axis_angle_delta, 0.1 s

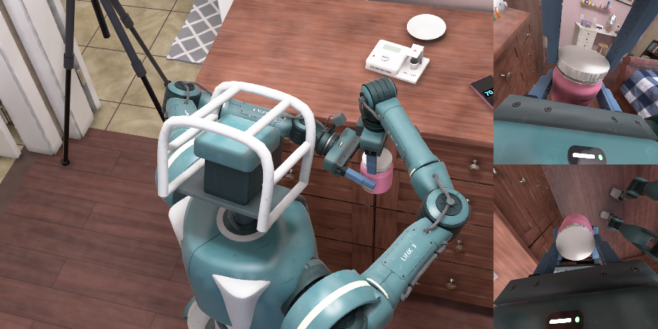R 447 118 122, 0 0 -100, -85 -52 0, 66. L 449 112 71, 36 -91 -21, -93 -37 0, 73. Camera -298 -680 1458, 29 56 -77, 81 -57 -12

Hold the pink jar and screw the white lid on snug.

right position: 0.1 -0.1 0.0; rotation: -0.23 0.15 -0.96 2.6; gripper: 5.6
left position: -0.1 0.1 0.1; rotation: -0.17 -0.98 -0.08 0.6; gripper: 6.4
